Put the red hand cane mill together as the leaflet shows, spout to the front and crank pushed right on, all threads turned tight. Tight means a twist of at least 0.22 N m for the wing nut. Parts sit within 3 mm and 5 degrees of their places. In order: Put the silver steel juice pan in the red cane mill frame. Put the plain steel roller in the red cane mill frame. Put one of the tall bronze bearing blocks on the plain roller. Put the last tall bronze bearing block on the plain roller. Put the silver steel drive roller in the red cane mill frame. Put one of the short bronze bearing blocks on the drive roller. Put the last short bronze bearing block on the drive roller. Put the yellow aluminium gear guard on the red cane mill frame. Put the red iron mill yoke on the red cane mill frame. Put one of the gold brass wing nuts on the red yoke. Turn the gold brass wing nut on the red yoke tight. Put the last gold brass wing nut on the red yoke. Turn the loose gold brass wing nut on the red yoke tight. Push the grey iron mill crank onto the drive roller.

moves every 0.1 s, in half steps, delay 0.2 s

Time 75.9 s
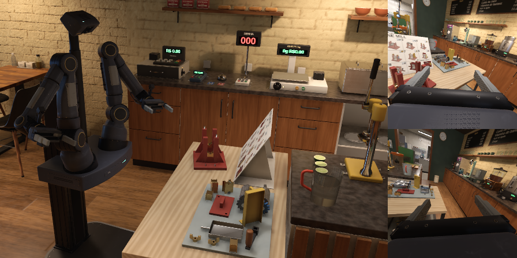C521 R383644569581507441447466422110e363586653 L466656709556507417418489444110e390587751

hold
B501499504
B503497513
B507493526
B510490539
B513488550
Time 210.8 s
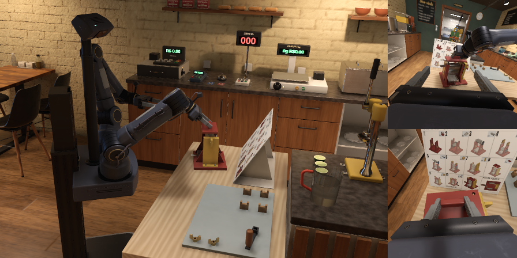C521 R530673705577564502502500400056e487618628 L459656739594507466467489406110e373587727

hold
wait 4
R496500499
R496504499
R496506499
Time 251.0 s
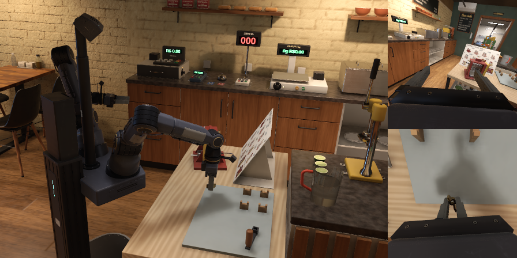C521 R528708607500600500489500401016e464619575 L413656755598507517517489402110e344587703

B500487565
B500489555
B500491544
B500494529
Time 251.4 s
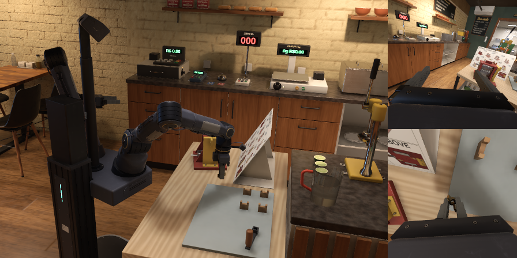C521 R541708632500600500509500400016e484618588 L398656754593507536537489408110e340587690

B500498514
hold
hold
hold
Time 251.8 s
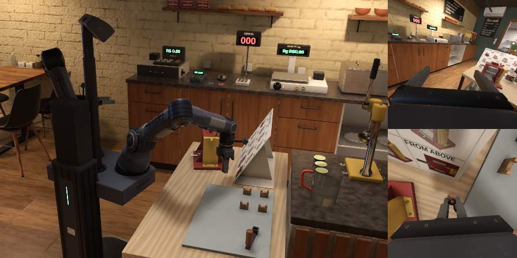C521 R545708645500600500519500402016e492618596 L391656753589507545545489412110e340587683

hold
R493476512500498500500
R486452529500494500500 L497500501
R483432543500492500500
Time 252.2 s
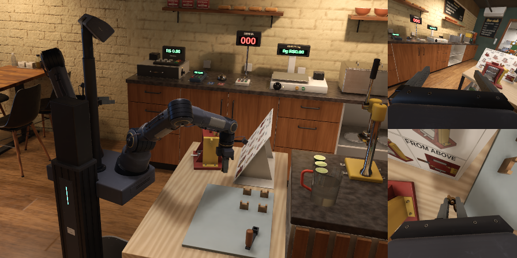C521 R544708645500600500518500402016e492618596 L391656753589507545545489412110e340587683

R480422553500490500500
R475420559500490500500
R472422564500488500500
R472426569500488500500
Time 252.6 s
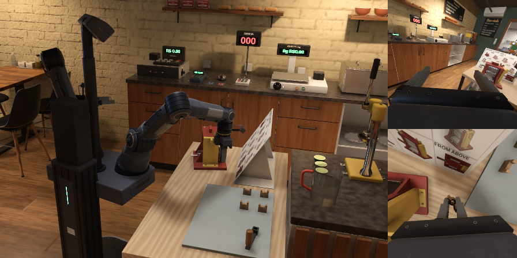C521 R541695653500600500524500403016e489612601 L391656753589507545545489412110e340587684

R471428573500490500500
R468434576500490500500
R468438580502488501500
R466446584501488503500
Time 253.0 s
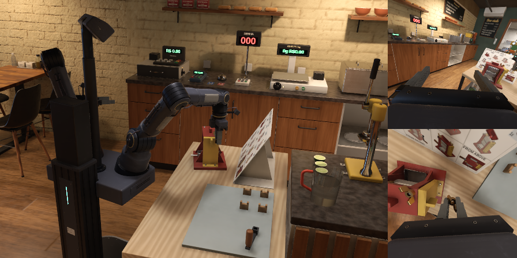C521 R536679668501600499532499405016e487605608 L391656753589507545545489412110e340587684

R467454587500490500500
R465464593500490500500
R464476595500490500500
R467492594502488501500
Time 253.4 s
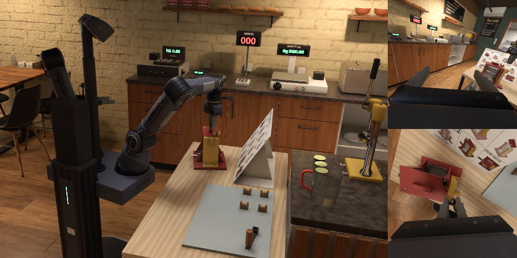C521 R529667686500600499539500408016e489602619 L391656753589507545545489412110e340587684

R470506588503488499500
R475520575501490498500e554534552
R479526564501492498500
R485528549502494501500
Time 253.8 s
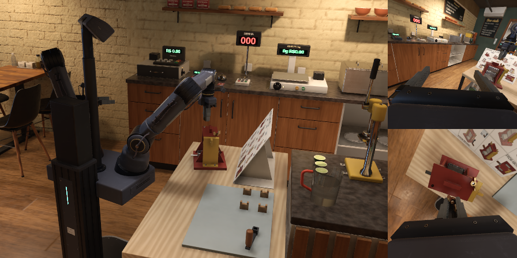C521 R522665705500600499547500412016e500606631 L391656753589507545545489412110e340587683

R487528536502496501500
R491522525
R494516515501498498500
R496506507
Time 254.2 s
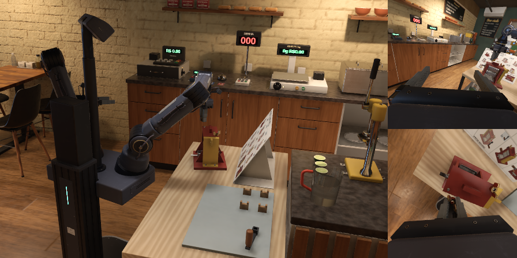C521 R519671717500600500551500414016e508612639 L391656753589507545545489412110e340587684

R497502501500498500500
hold
hold
hold
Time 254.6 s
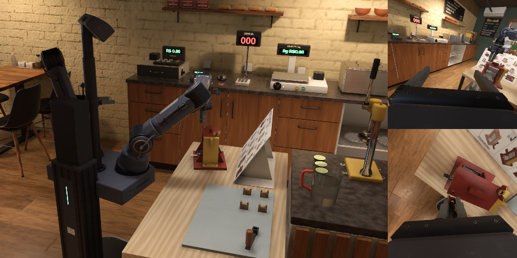C521 R518674719500600500552500414016e509614641 L391656753589507545545489412110e340587684

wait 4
R510506503
R519516506502500501500
R518518505
R508514502
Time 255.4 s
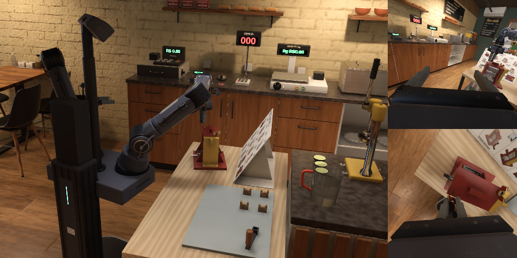C521 R519674719500600500552500415016e510614642 L391656753589507545545489412110e340587684

R502512501
R498512499
hold
hold
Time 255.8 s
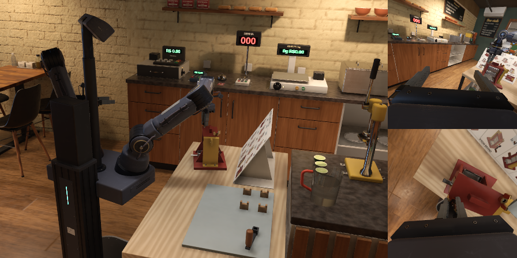C521 R522678720499600501552501415016e512616643 L391656753589507545545489412110e340587684

R498500499500524500500
R498500499500550500500
R498500499500572500500e488488500
R498500499500586500500
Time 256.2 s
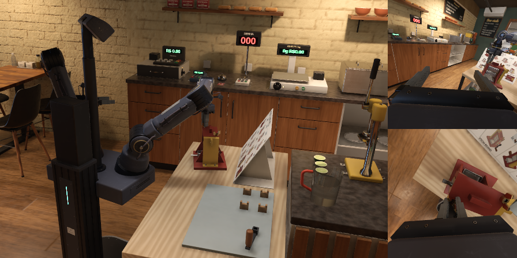C521 R522679720500600500546501411016e512616643 L391656753589507545545489412110e340587684

R498500499500596500500
R498500499500598500500
R500500500500594500500
R499498502500578500500e490490506
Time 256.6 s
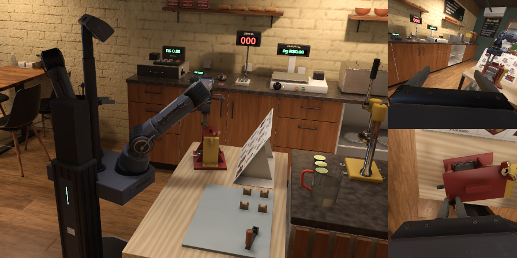C521 R522679720500600501488501401016e508612643 L391656753589507545545489412110e340587683

R499496502500554500500
R499494502500532500500
R499492502501516498500
R499490502
